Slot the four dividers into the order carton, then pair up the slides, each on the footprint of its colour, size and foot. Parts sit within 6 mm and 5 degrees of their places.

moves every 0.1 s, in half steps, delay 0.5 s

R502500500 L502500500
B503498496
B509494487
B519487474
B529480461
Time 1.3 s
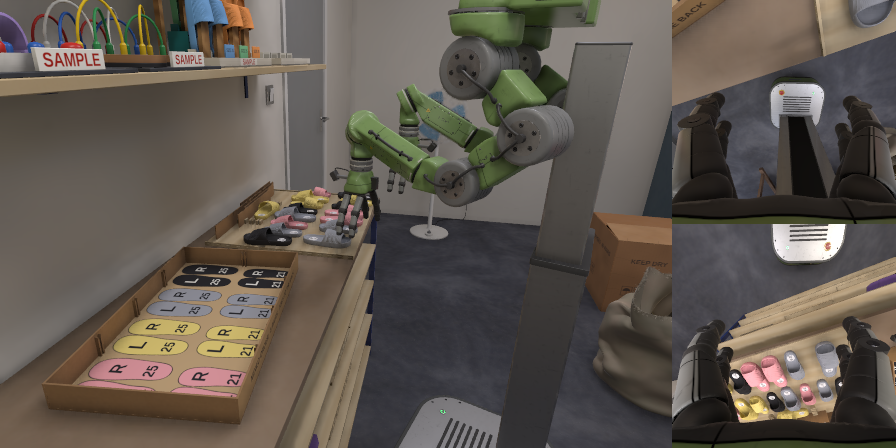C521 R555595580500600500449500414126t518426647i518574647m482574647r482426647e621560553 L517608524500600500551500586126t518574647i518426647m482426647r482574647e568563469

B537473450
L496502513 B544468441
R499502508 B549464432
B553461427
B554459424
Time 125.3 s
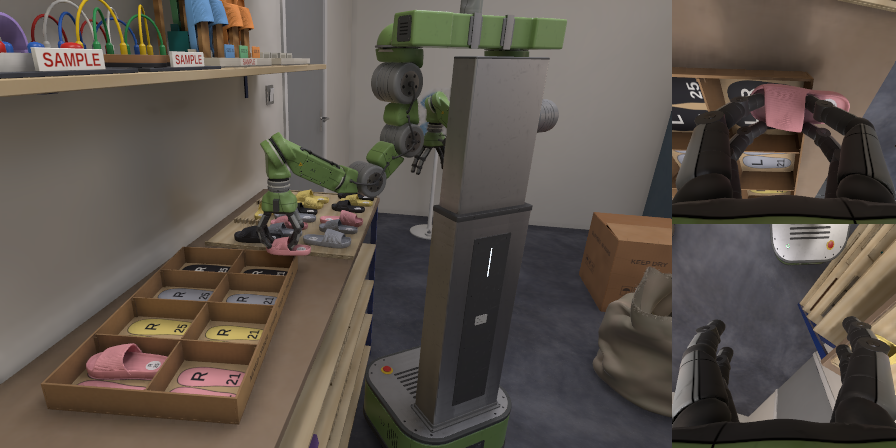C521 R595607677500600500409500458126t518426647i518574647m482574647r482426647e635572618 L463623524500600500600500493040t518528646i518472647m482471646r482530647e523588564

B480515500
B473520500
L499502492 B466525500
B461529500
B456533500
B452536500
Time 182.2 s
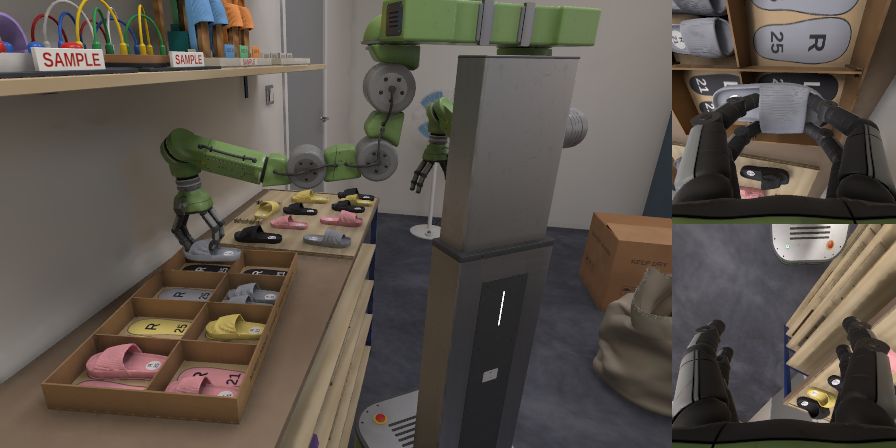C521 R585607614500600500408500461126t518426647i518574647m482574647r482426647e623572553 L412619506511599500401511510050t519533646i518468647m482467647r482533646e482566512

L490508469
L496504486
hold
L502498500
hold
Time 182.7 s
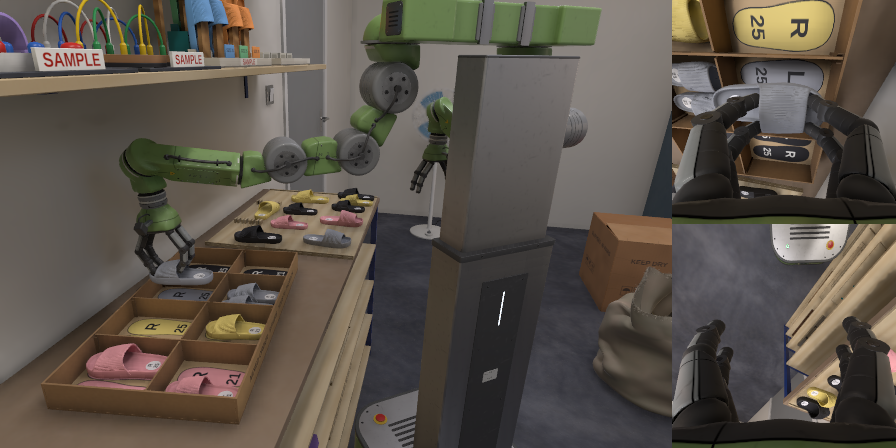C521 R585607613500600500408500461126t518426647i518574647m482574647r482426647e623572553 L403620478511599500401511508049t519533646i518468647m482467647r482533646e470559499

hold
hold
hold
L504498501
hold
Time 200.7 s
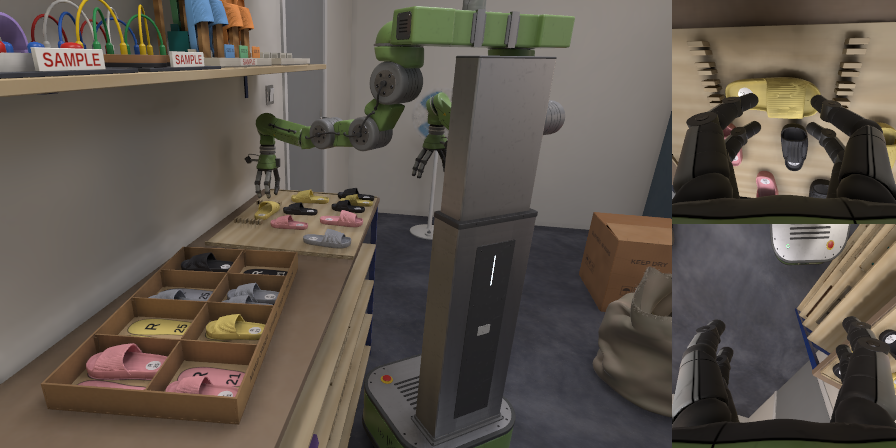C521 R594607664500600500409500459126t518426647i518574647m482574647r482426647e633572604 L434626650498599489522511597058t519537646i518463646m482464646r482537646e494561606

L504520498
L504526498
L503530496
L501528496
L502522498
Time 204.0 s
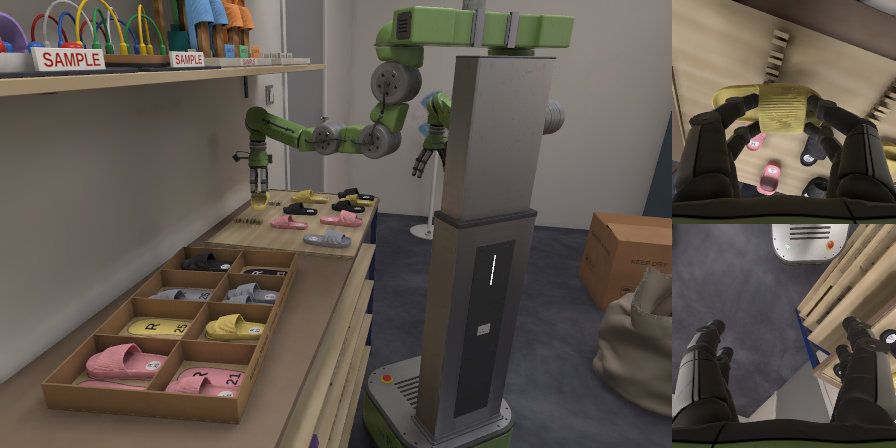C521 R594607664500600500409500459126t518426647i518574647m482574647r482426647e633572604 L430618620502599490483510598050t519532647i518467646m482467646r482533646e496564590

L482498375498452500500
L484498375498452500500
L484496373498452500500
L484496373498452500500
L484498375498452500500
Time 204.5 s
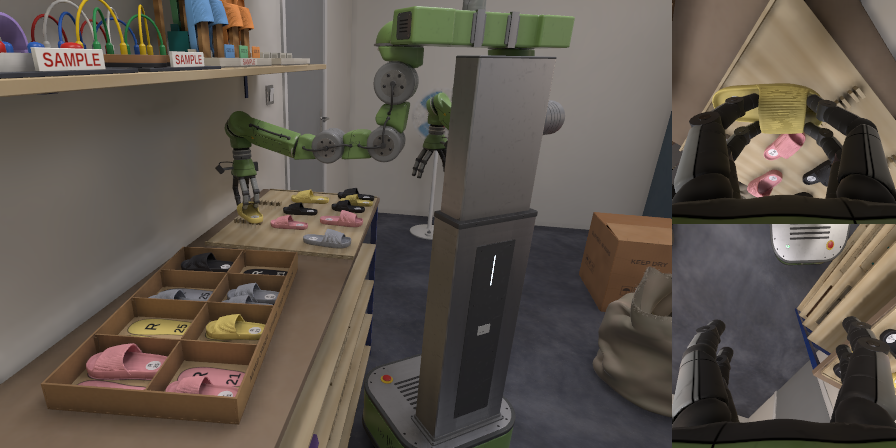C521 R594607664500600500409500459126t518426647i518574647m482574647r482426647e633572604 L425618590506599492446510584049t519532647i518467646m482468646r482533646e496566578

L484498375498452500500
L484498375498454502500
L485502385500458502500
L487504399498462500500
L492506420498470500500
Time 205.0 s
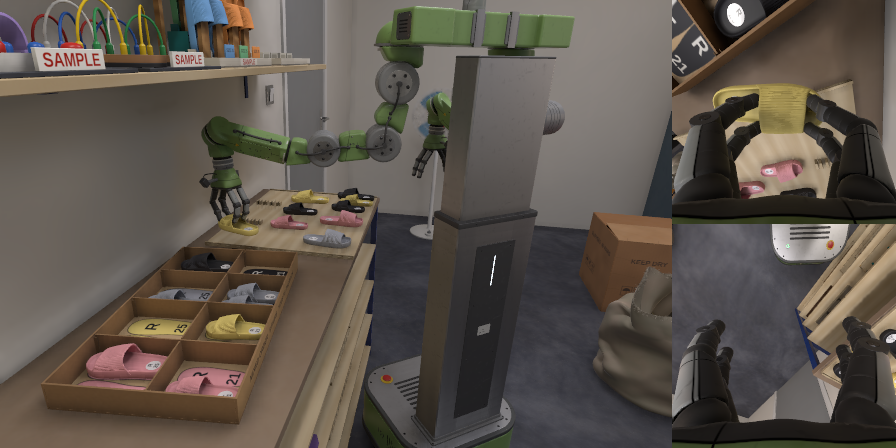C521 R594607664500600500409500459126t518426647i518574647m482574647r482426647e633572604 L420618557510599495415511552049t519532647i518467646m482468646r482533646e492565565

L495508444498478502500
L498508468500488502500
L500504486498494502500
hold
hold
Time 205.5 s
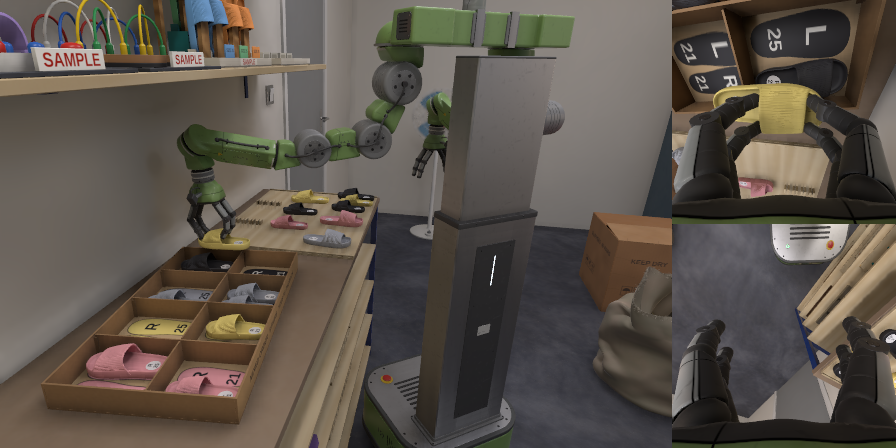C521 R594607664500600500409500459126t518426647i518574647m482574647r482426647e633572604 L416619526511599499402511514049t519532647i518467646m482468646r482532646e483562548

L502498500
hold
hold
B496503500
B487509500
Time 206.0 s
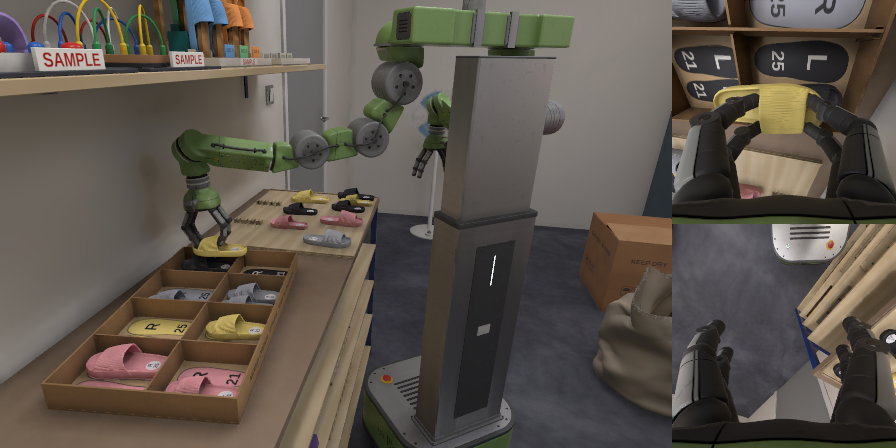C521 R594607664500600500409500459126t518426647i518574647m482574647r482426647e633572604 L415621522510599499401510508049t519532647i518467646m482468646r482532646e482562546

L502498498 B477516500
L501500490502500500500t500498499m500503499r500497500 B469523499
B461528499
B454533500
B449536500
B447538500
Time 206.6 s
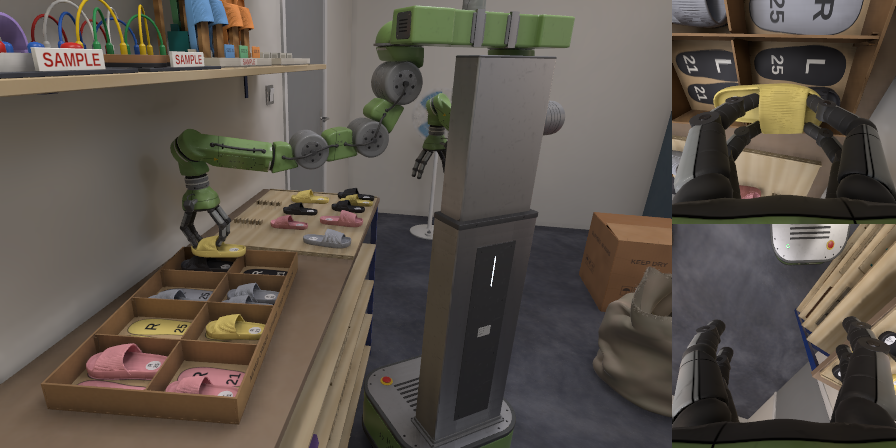C521 R594607660500600499409500459126t518426647i518574647m482574647r482426647e632572598 L414621518510599498401510508049t519532647i518467646m482468646r482532646e481562540

B445539499
B444540500
B446539500
B450537500
B454533499
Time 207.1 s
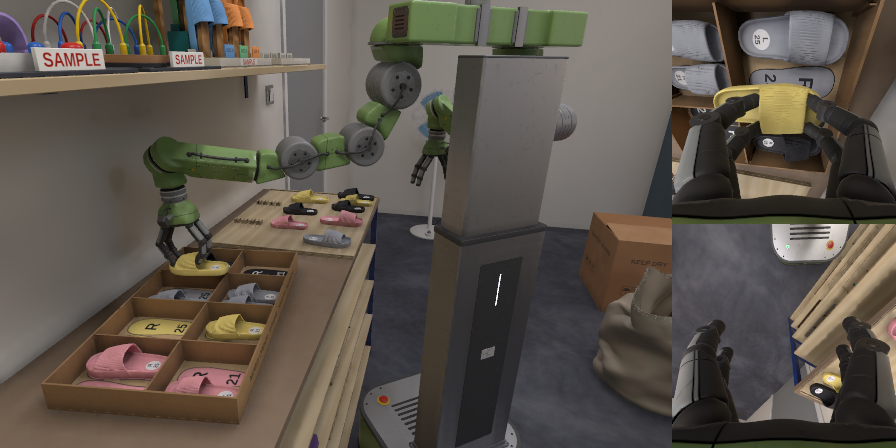C521 R587607629500600500409500459126t518426647i518574647m482574647r482426647e626572569 L408621487510599499401510508049t519532646i518467646m482468646r482532646e475562511

B460528499
B468523500
B476517500
B485511500
hold
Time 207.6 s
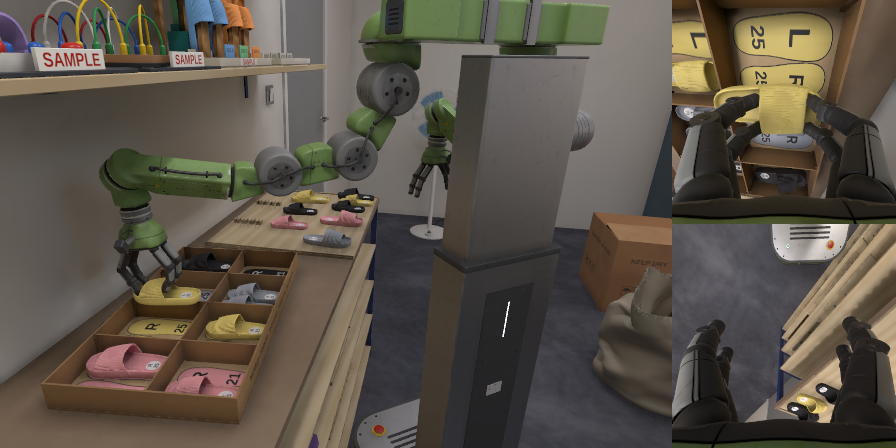C521 R581607598500600500409500459126t518426647i518574647m482574647r482426647e621572542 L401621457510599499401510508049t519532646i518467646m482468646r482532646e469562484

hold
hold
hold
Li500503500
hold
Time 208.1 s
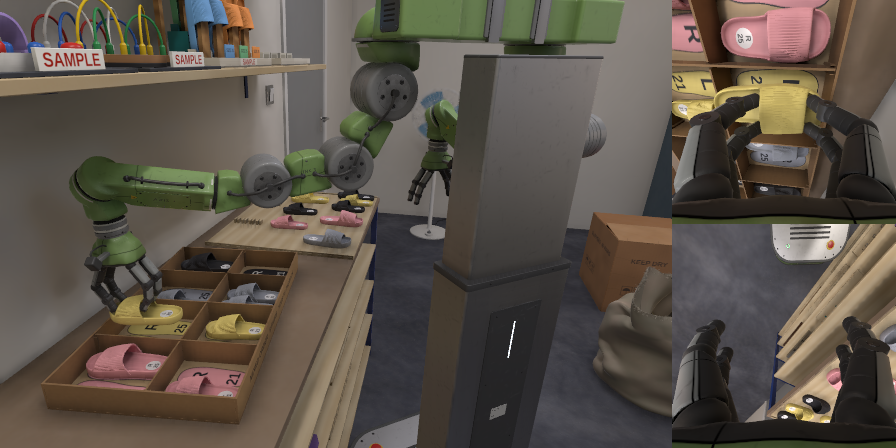C521 R578607582500600500409500459126t518426647i518574647m482574647r482426647e617572522 L398621440510599499401510508049t519532646i518467646m482469646r482532646e465562465

hold
hold
hold
hold
L504498498
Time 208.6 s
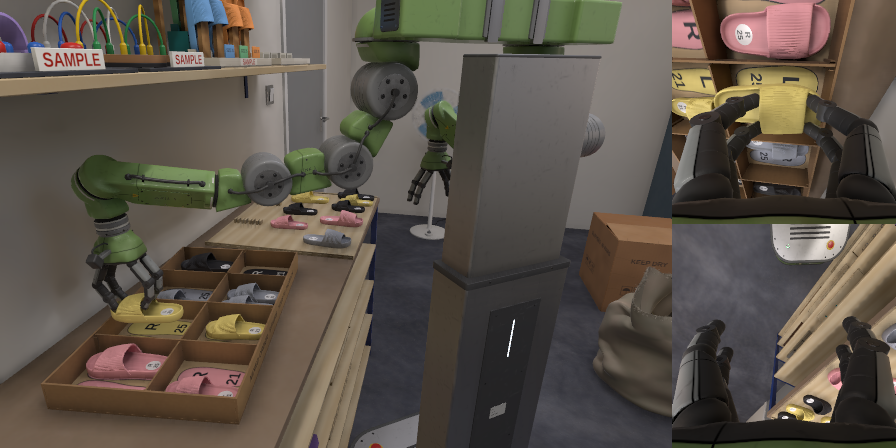C521 R578607583500600500409500459126t518426647i518574647m482574647r482426647e617572523 L398621442510599499401510508048t519532646i518467646m482469646r482532646e465562465

L503500492
L502504486
L502510484500502500500
L502520488
L503530494
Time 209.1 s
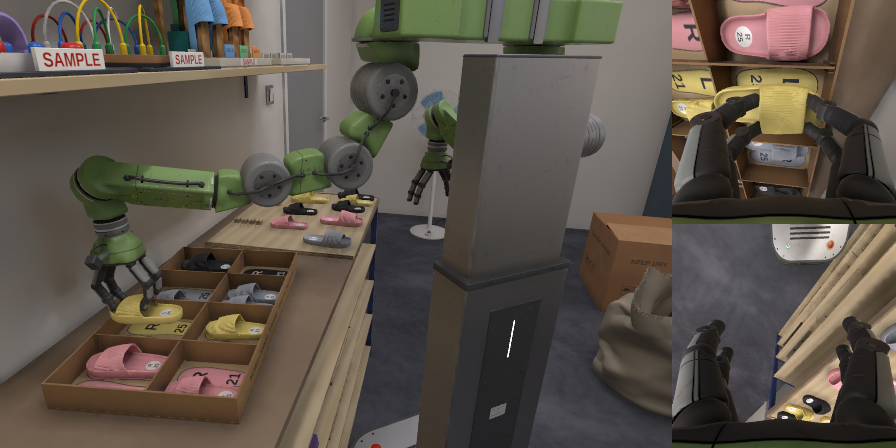C521 R578607583500600500409500459126t518426647i518574647m482574647r482426647e617572523 L398621441510599499401510508048t519532646i518467646m482469646r482532646e465562465

L504538498
L504542499
L502540500
L502536500
L502526500
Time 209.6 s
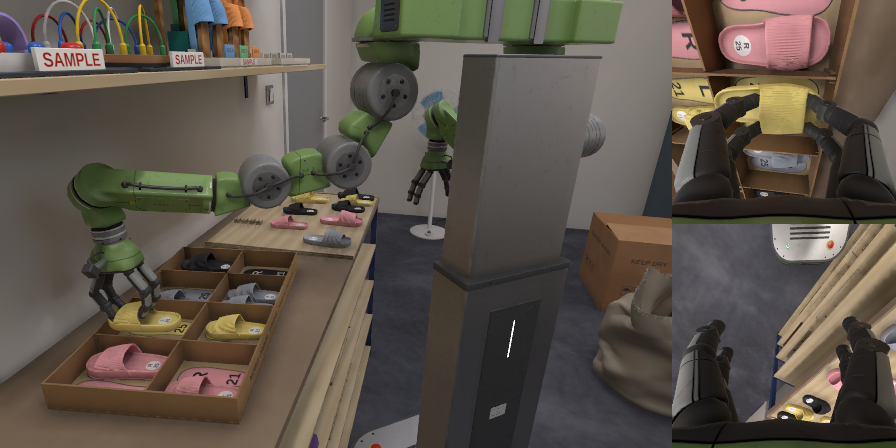C521 R578607583500600500409500459126t518426647i518574647m482574647r482426647e617572523 L398625438511599499401511509048t519532646i518468646m482469646r482532646e465563464

L502516500
L502506500
hold
hold
hold
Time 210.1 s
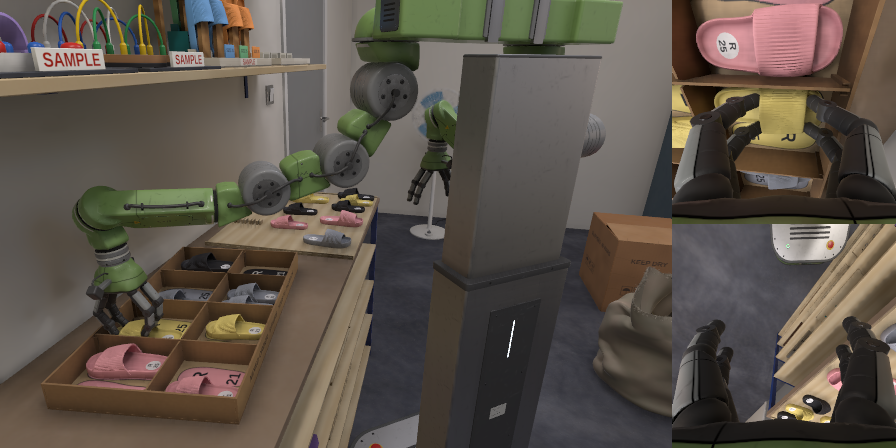C521 R578607583500600500409500459126t518426647i518574647m482574647r482426647e617572523 L398636438511599499401511509048t519532646i518468646m482469646r482532646e464567464

L502498500
Lt500499500i500502500m500501500r500498500
Lt500501500i500501500m500501500r500500501
Li500499500m500499500r500501500
Lt500502500i500498500m500498500r500502500
Lt500502500i500497500m500497500r500503500
Lt500503500i500497500m500497500r500503500
hold
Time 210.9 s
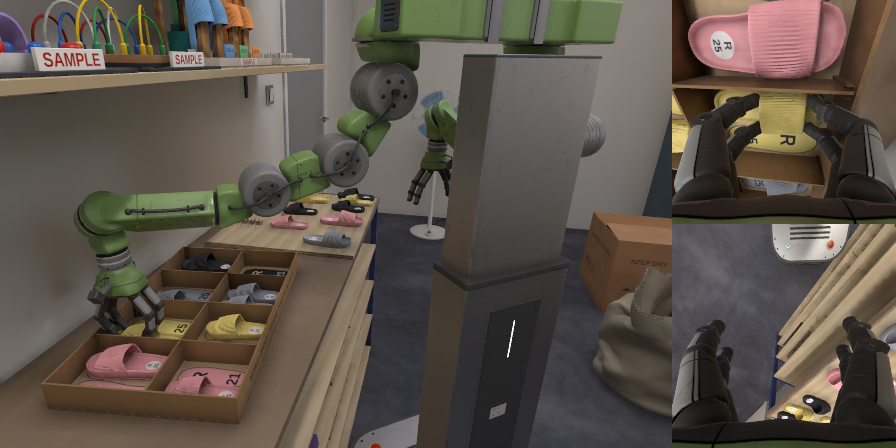C521 R578607583500600500409500459126t518426647i518574647m482574647r482426647e617572523 L398637438510599499401511509051t519533646i518467646m482468646r482533647e464567464

Lm500498500
L502492500
L502482500
L502468500m500499501
L504454499
L504446503t500501500
L505446507
L511456527
L521472556
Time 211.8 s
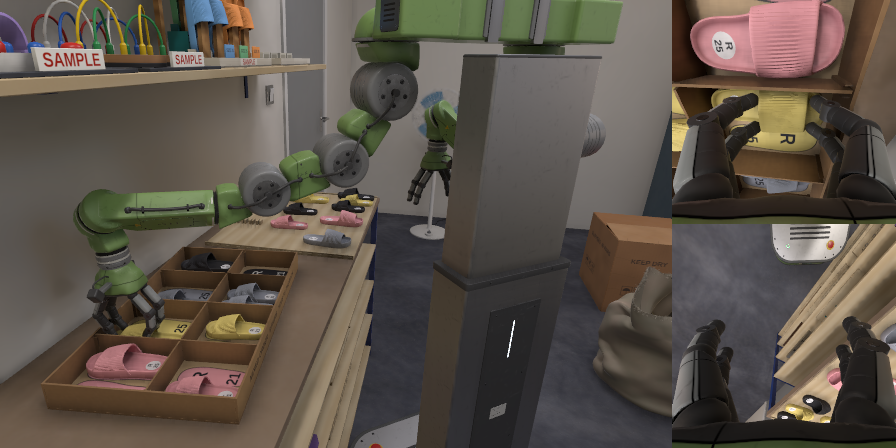C521 R578607583500600500409500459126t518426647i518574647m482574647r482426647e617572523 L398636438510599499401510509056t519536646i518464646m482464646r482536647e465567464

L529486585502502500500
L534494609
L540498622500502498500
L542500626500502498500
L542500624
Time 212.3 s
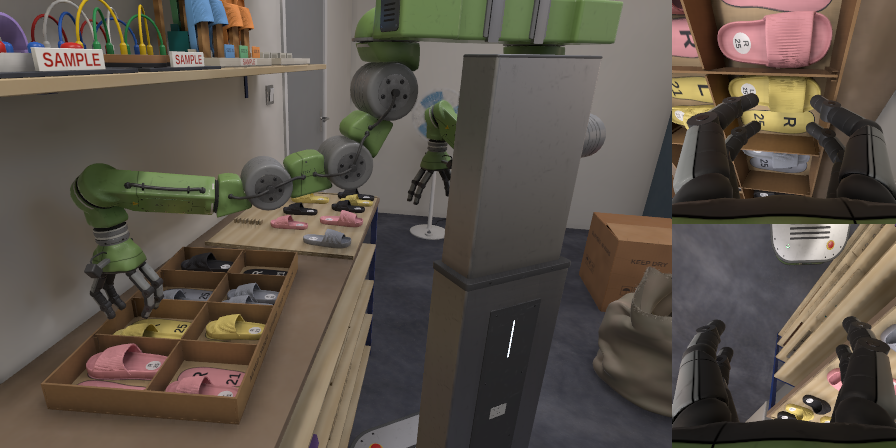C521 R578607583500600500409500459126t518426647i518574647m482574647r482426647e617572523 L399623442510599499401510509057t519537646i518464646m482463647r482536647e468565467

L540500624502502498500
L540500624
L540500624502502500500
L542500624502502500500
L542500624502504498500e523500539
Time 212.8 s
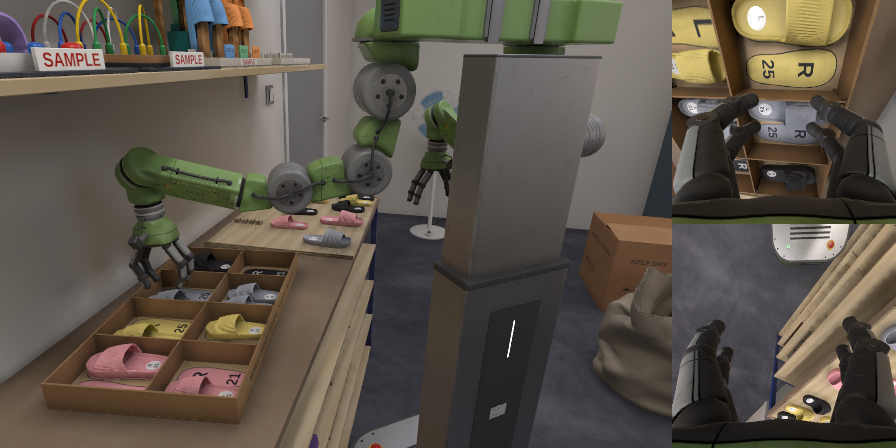C521 R578607583500600500409500459126t518426647i518574647m482574647r482426647e617572523 L409622471510600498401510511057t519537646i518464646m482463647r482536647e480572481

L542500624e519498540
L542500624502502500500e515502540
L542500622
L540498622502502500500
L540498622
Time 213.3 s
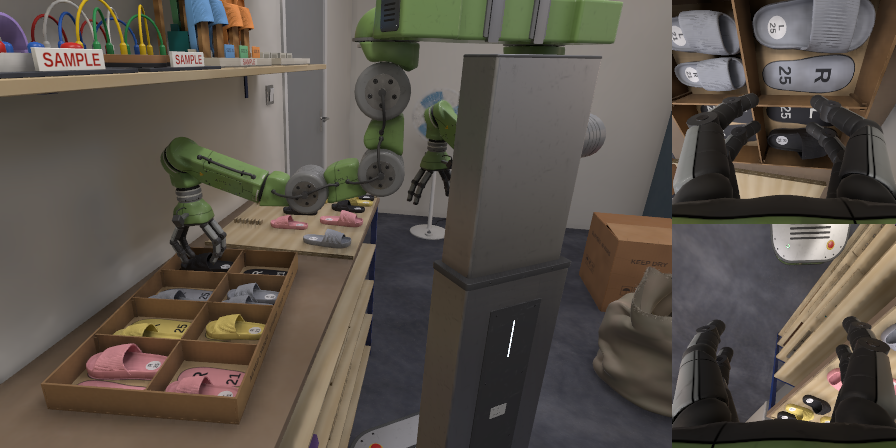C521 R578607583500600500409500459126t518426647i518574647m482574647r482426647e617572523 L419622503510599498401510513057t519537646i518464646m482463647r482536647e488574492

L542498624502502500500
L542498624
L540498622502502500500
L539498620
L539500620502502500500
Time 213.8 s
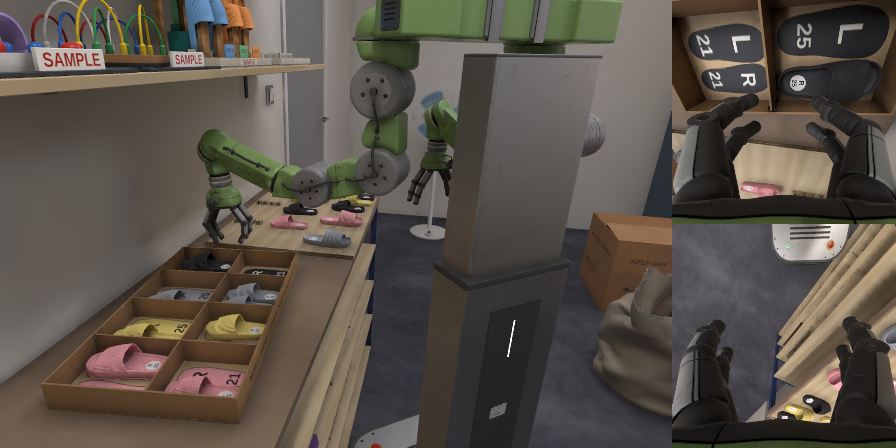C521 R578607583500600500409500459126t518426647i518574647m482574647r482426647e617572523 L429622536510599498402510515057t519537646i518464646m482463647r482536647e490575504

L539502616
L536506606502502502500
L529510587502502502500
L521514566
L513512541
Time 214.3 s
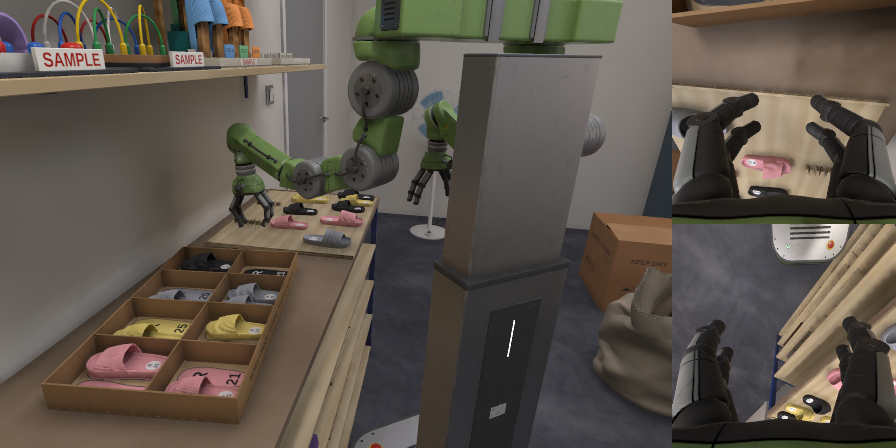C521 R578607583500600500409500459126t518426647i518574647m482574647r482426647e617572522 L439622565511599497402511516057t519537646i518464646m482463647r482536647e489574516

L506508519
L501504506
hold
hold
hold
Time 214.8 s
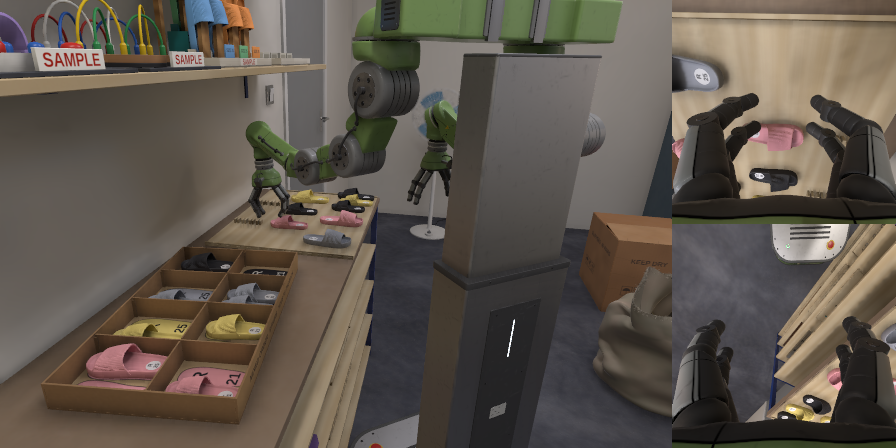C521 R578607583500600500409500459126t518426647i518574647m482574647r482426647e617572522 L447625591510599497402511518057t519537646i518464646m482463647r482536647e488570532

hold
B504497500
B512491500
B521485501
B529479501
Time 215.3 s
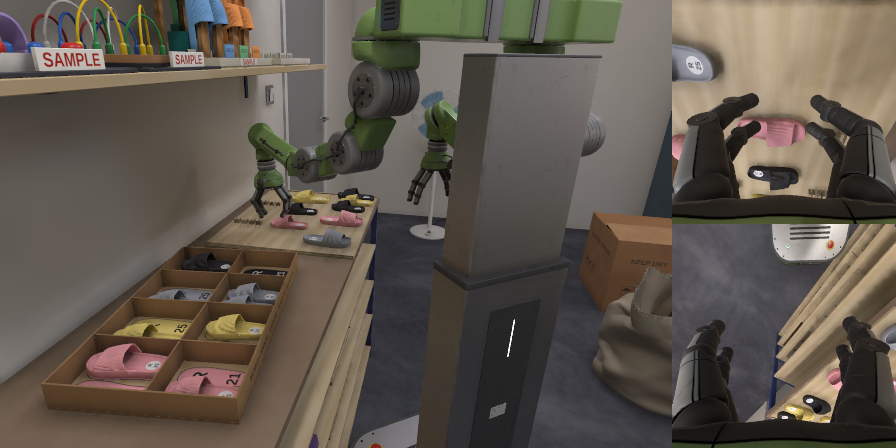C521 R578607583500600500409500459126t518426647i518574647m482574647r482426647e617572522 L448626594510599498402510518057t519537646i518464646m482463647r482536647e488570534

B536473501
B543468500
B547464501
B551462501
B554460501
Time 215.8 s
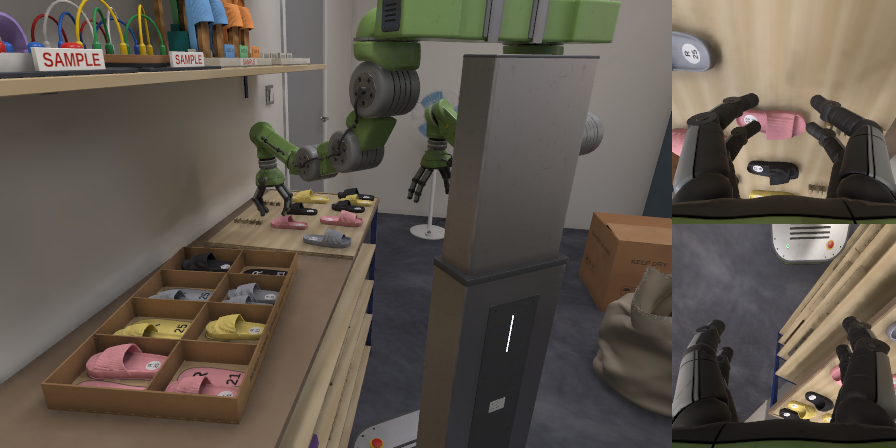C521 R580606591500600500409500459126t518426647i518574647m482574647r482426647e619572532 L449626602510599498402510518057t519537646i518464646m482463647r482536647e490570543

B556459501
B556458501
B555459501
B553461501
B549464501
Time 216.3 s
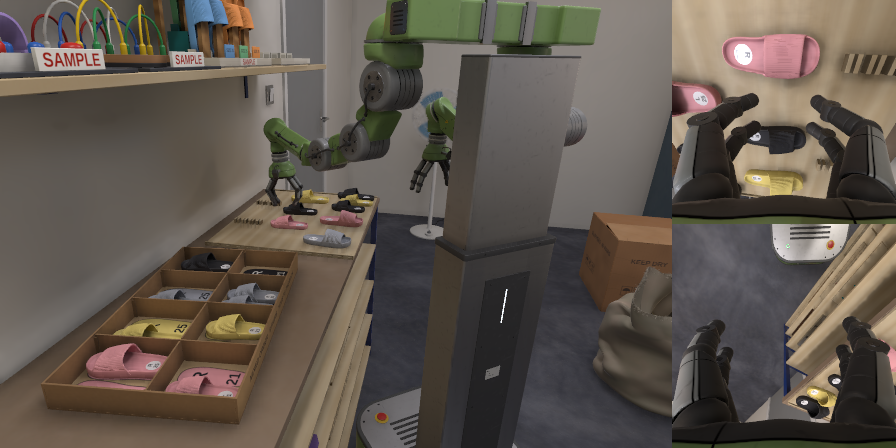C521 R587607623500600500409500459126t518426647i518574647m482574647r482426647e625572562 L456626633510599498402510517057t519537646i518464646m482463647r482536647e496570573

B544467501
B538472501
B530477501
B522483500
B514489500
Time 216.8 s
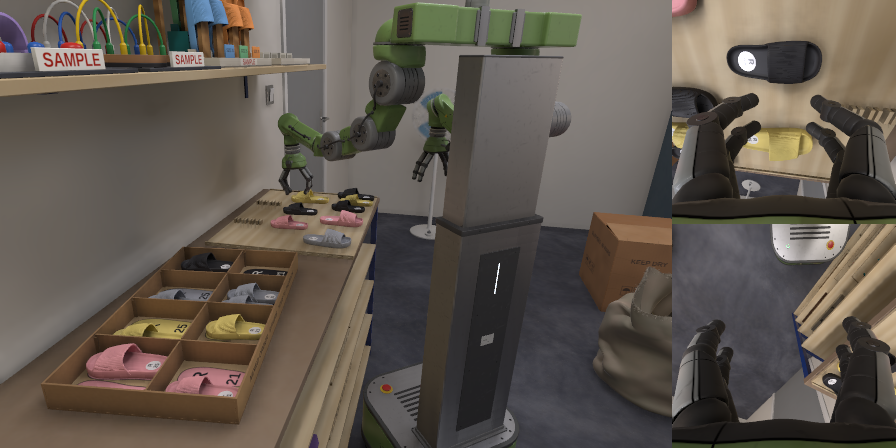C521 R594607658500600499409500459126t518426647i518574647m482574647r482426647e633572597 L463627667510599498402510517057t519537646i518464646m482463647r482536647e504570607

hold
hold
hold
L498504498t500502501i500498501m500498500r500502500 B501500500
L499512506i500498501
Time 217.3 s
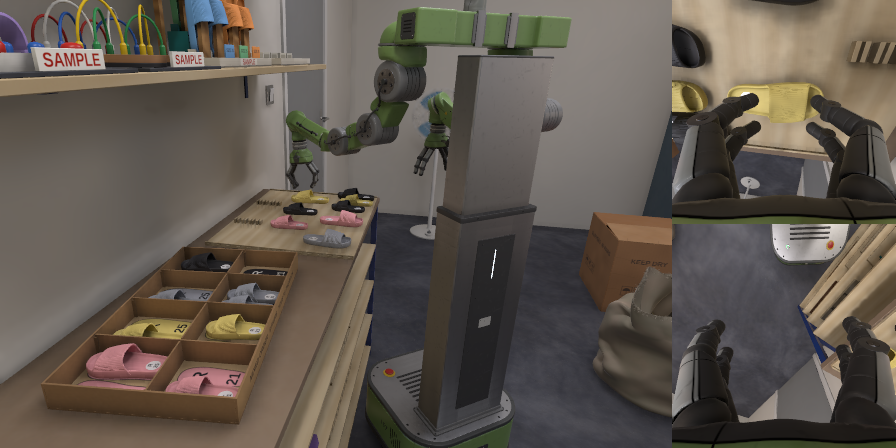C521 R598607675500600499409500459126t518426647i518574647m482574647r482426647e637572613 L467627684510599498402510517057t519537646i518464646m482463647r482536647e508570623

L500520512502502500500t500501500i500498500
L499526510
L500526502
L502524498
L501520496
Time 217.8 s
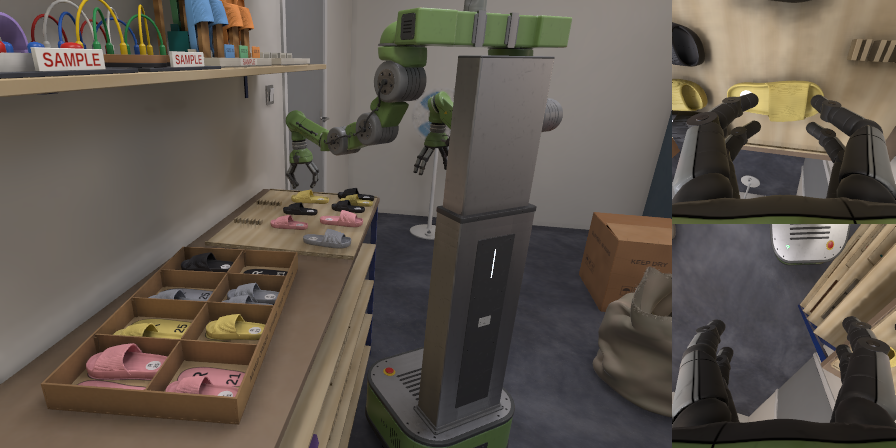C521 R597607675500600500409500458126t518426647i518574647m482574647r482426647e637572615 L466627685510599498402510517060t519538647i518462647m482462647r482537647e507570626

L499514496
L500506500
L502502500
hold
hold
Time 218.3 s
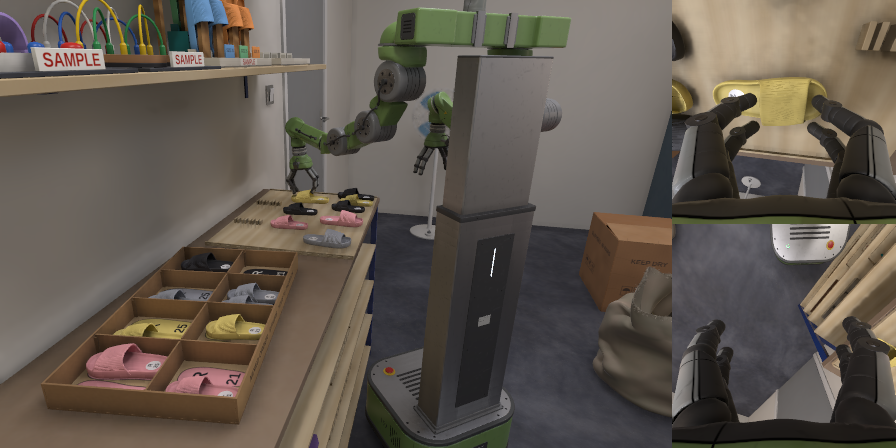C521 R598607675500600500409500459126t518426647i518574647m482574647r482426647e637572615 L466634686511599499402511518061t519538646i518462647m482462647r482538647e507571626

hold
hold
hold
L504498498
hold
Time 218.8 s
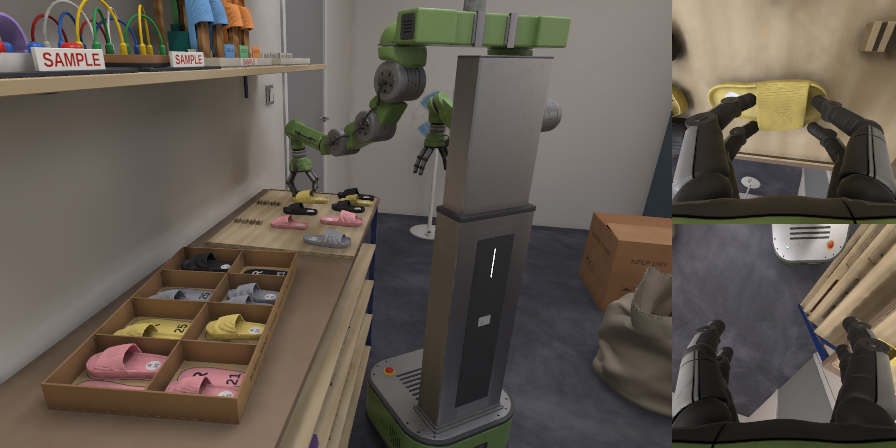C521 R597607676500600500409500459126t518426647i518574647m482574647r482426647e637572615 L466636686511599499402511518061t519538646i518462647m482462647r482538647e507571626

hold
hold
L502500498t500495500i500505500m500505500r500495500
hold
Lt500495500i500505500m500505500r500495500
Lt500499500i500501500m500501500r500499500
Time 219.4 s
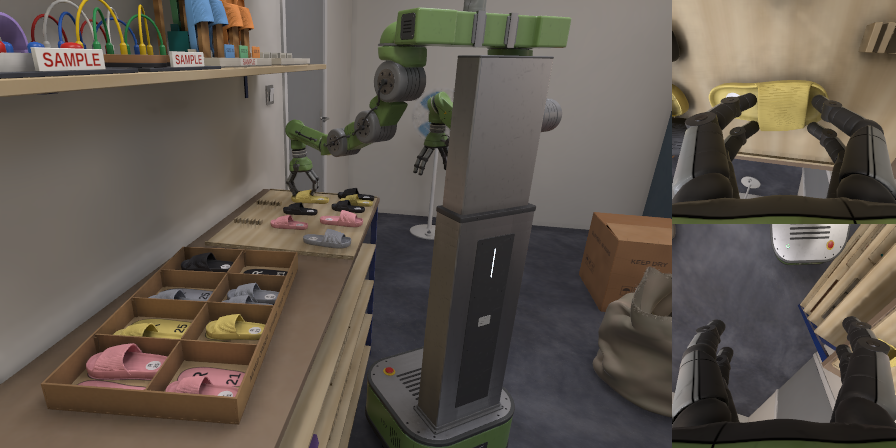C521 R597607675500600500409500459126t518426647i518574647m482574647r482426647e637572615 L466635686511599499402511518061t519538646i518462647m482462647r482538647e507572626

Lt500497500i500505499m500505499r500495499
hold
L502488498t500496499i500506499m500507499r500494499
L502476498i500504499m500506499
L502458500
L502444498t500497500i500504500
L502438498
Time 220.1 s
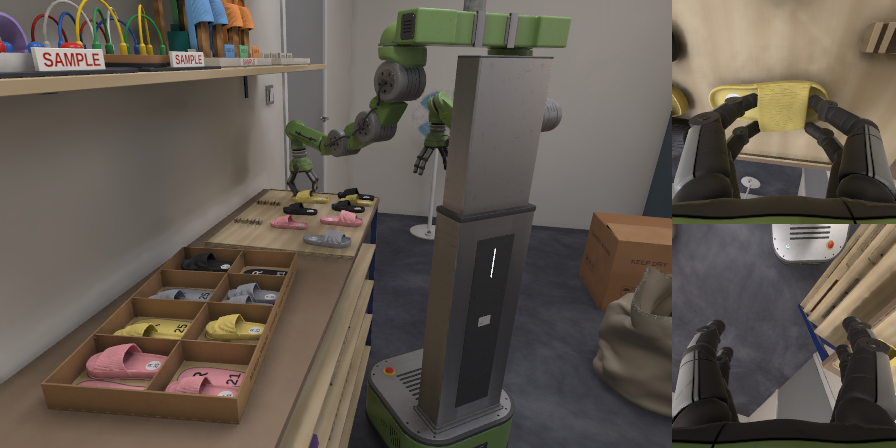C521 R597607675500600500409500459126t518426647i518574647m482574647r482426647e637572615 L466636686510599499402510518051t519533647i518467646m482466647r482534647e507572626

L499440492
L492456471
L485470445500498500500
L475486414
L468492393498498500500
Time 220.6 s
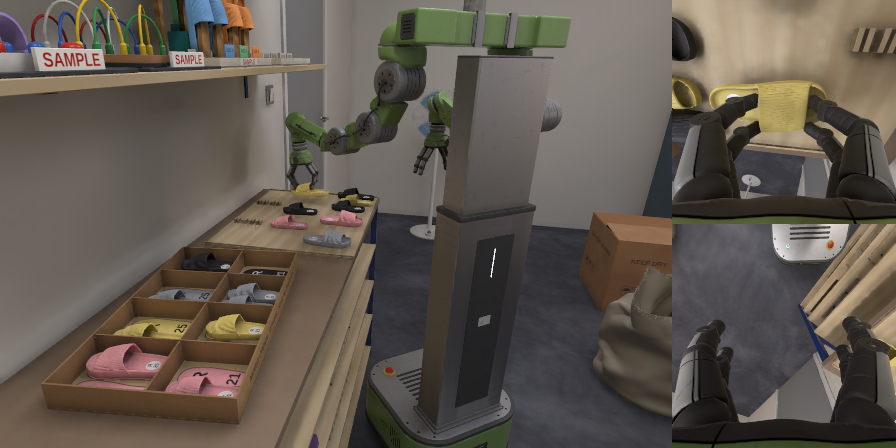C521 R597607675500600500409500459126t518426647i518574647m482574647r482426647e637572615 L466625686510599499402510518049t519533646i518467646m482467646r482533646e507569626

L462498380
L462500376498498498500
L462500376
L462500376498498500500
L462500376498496500500
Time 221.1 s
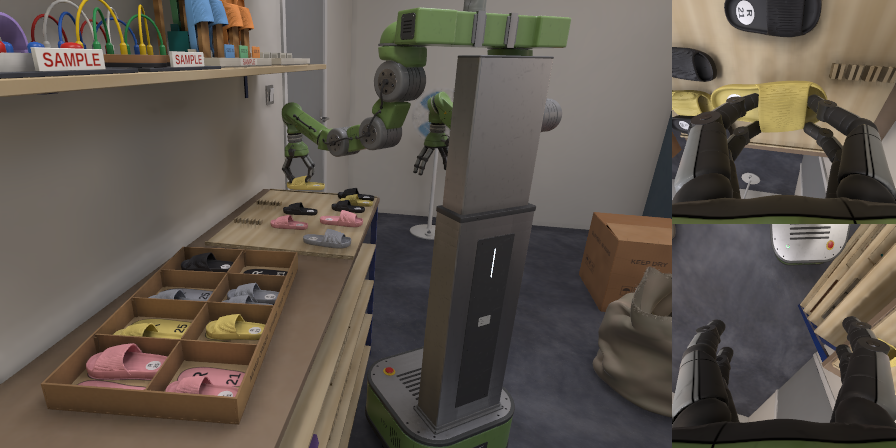C521 R597607675500600500409500458126t518426647i518574647m482574647r482426647e637572615 L461618670510600500402510516049t519532647i518468647m482467646r482533646e508571616

L464500376
L462498374498498500500
L462498374498498500500
L462500376498498500500
L464500378498498500500
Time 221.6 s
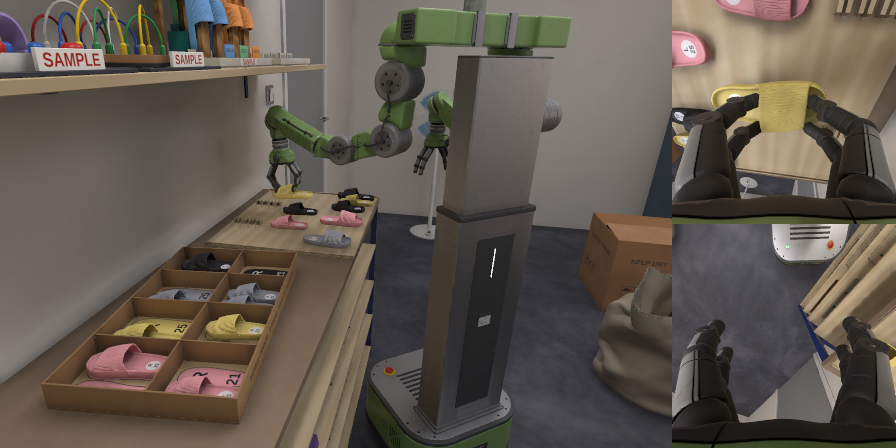C521 R597607675500600500409500459126t518426647i518574647m482574647r482426647e637572615 L451618638510599500402510514048t519532647i518468647m482467646r482533646e508573599

L464498376498498500500
Re500502500 L464498378498498500500e481478460
L462498378
L462496378498498502500
L464498376498496500500
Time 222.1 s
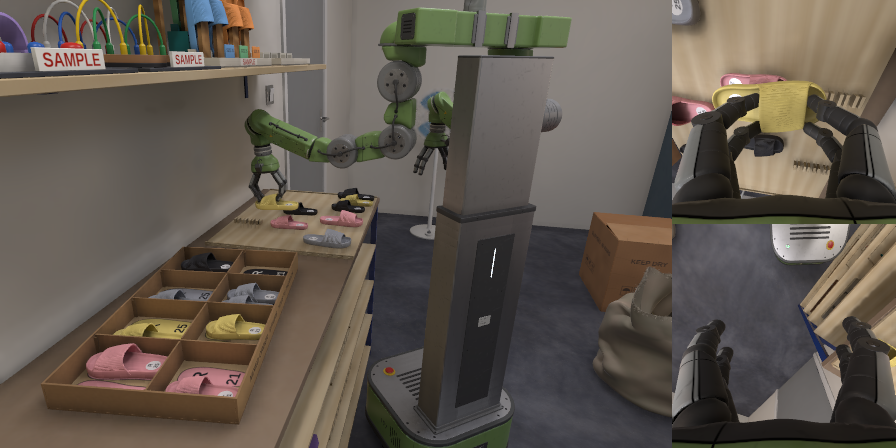C521 R597607675500600500409500459126t518426647i518574647m482574647r482426647e637572615 L441618609510599500401510512048t519532647i518468647m482467646r482532646e507572589

L464498378
L462498378498498502500
L465498382498498502500
L468500389
L471504403498498502500
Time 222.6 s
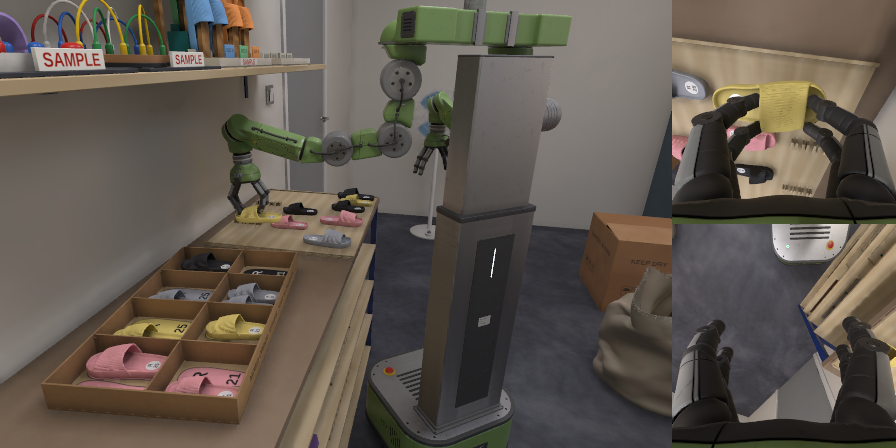C521 R597607675500600500409500458126t518426647i518574647m482574647r482426647e637572615 L430618574511599500401511510048t519532647i518468647m482468646r482532646e499567575

L478506422498498502500
L485508445
L490506471
L496504486
hold
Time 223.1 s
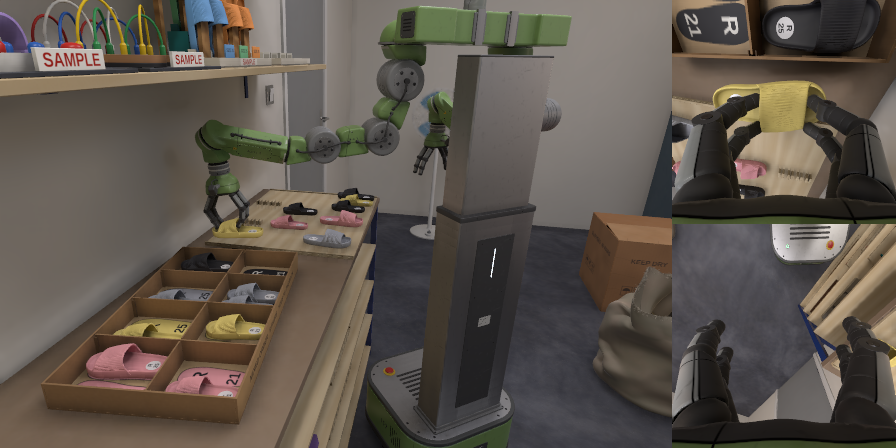C521 R597607675500600500409500458126t518426647i518574647m482574647r482426647e637572615 L421619544511599500401511508048t519532647i518468647m482468646r482532646e489562562

hold
hold
hold
hold
L504500501m500503500
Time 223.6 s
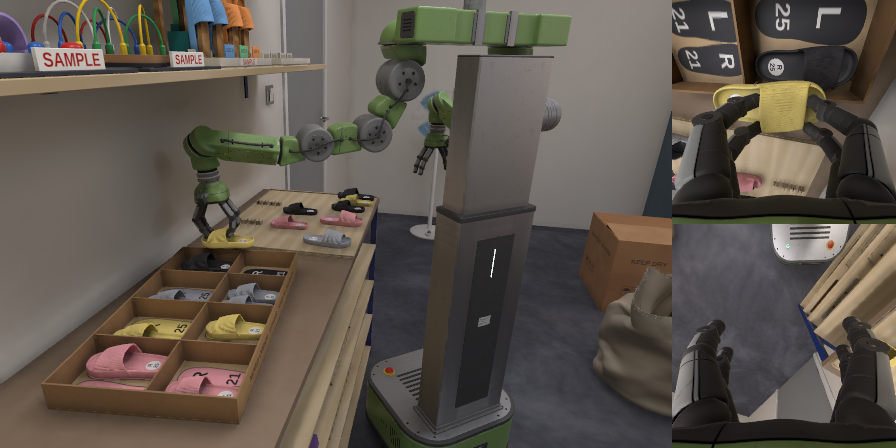C521 R597607675500600500409500458126t518426647i518574647m482574647r482426647e637572615 L418621536511599499401511508048t519532647i518468647m482468646r482532646e485560558

L504500503
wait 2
Lm500504499
hold
B495503500
B487509500
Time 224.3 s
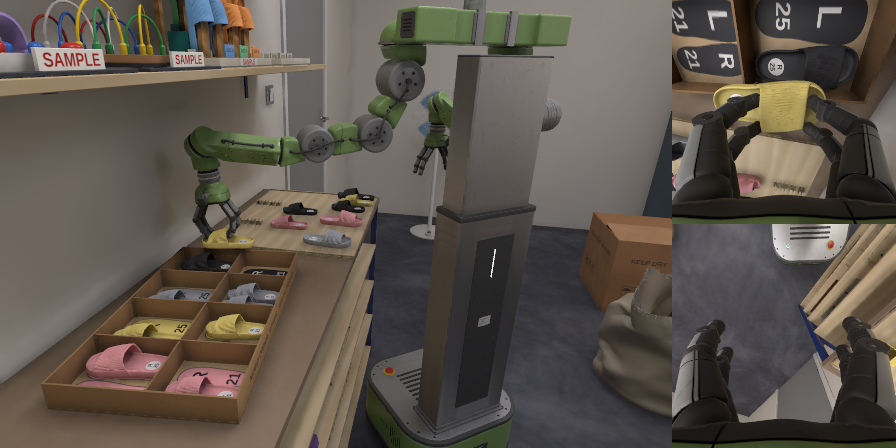C521 R597607675500600500409500458126t518426647i518574647m482574647r482426647e637572615 L418621537510599499401510507047t519532647i518469647m482467647r482532646e486561559

L501498496 B478516500
B470522501
B461528501
B455533501
B450537500
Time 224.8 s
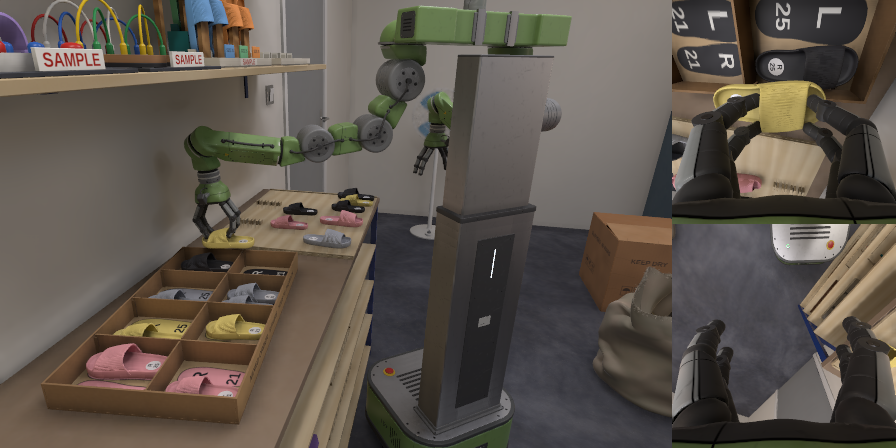C521 R597607674500600499409500459126t518426647i518574647m482574647r482426647e636572613 L418621535510599499401510507047t519532647i518469647m482468646r482532646e485561556

Lm500503500 B447540501
B445541501
B445541501
Lr500497500 B446540501
B448538501
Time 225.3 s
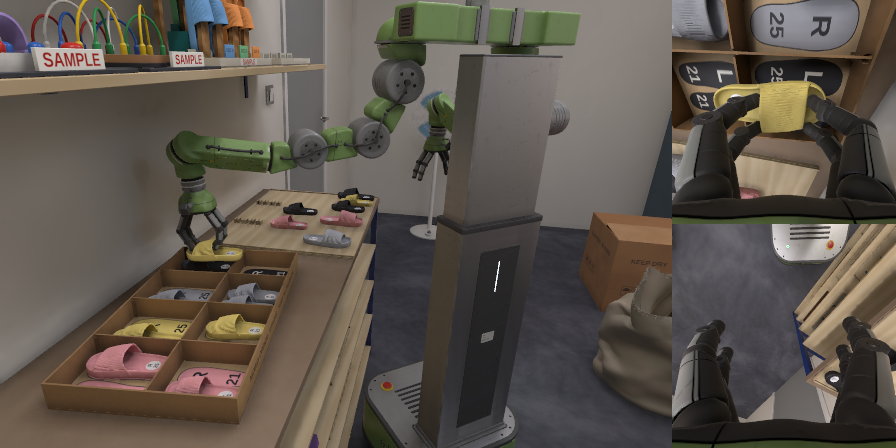C521 R592607648500600500409500458126t518426647i518574647m482574647r482426647e631572588 L412621508510599499401510507047t519532647i518469647m482468646r482532646e480561531

B453534501
B458531501
B465526500
B473520500
B483513500
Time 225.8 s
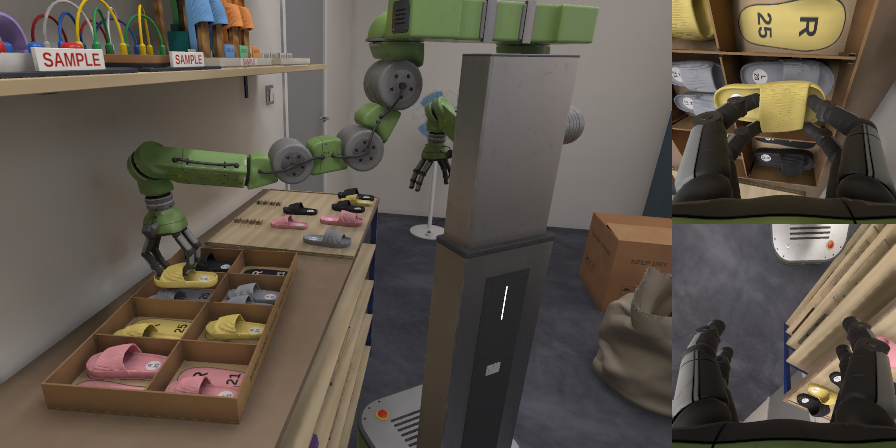C521 R584607613500600500409500458126t518426647i518574647m482574647r482426647e623572553 L405621473510599499401510507047t519532647i518469647m482467647r482532647e473561496

B492506501
hold
hold
hold
hold
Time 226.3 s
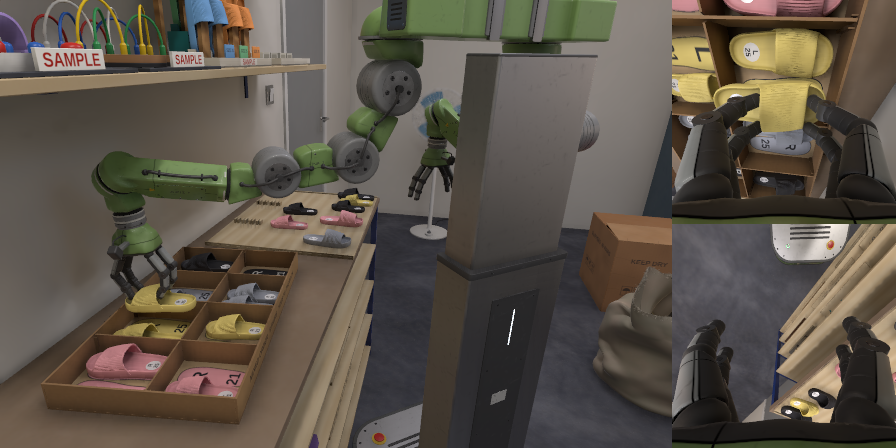C521 R580606591500600500409500458126t518426647i518574647m482574647r482426647e619572533 L401621451510599500401510507047t519532647i518469647m482467647r482532647e469561475

hold
hold
hold
hold
hold
